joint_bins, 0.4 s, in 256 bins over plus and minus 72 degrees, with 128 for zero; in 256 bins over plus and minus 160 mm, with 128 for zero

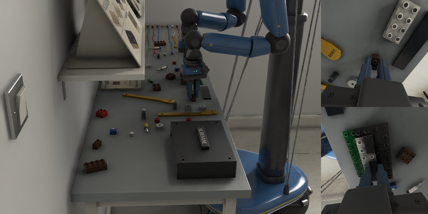R joints -40 -10 116 0 -106 -51, 299 -32 835, 0 0 -100, 100 1 0, 15. L joints 1 -21 119 0 -99 -79, 306 219 807, 0 0 -100, -98 -21 0, 17. Torso joints 706. Base. Camera 501 1831 1505, -4 -91 -42, -100 4 -1

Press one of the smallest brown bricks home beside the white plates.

128 128 129 128 127 128 80 128 128 128 128 128 128 0 128 128 128 128
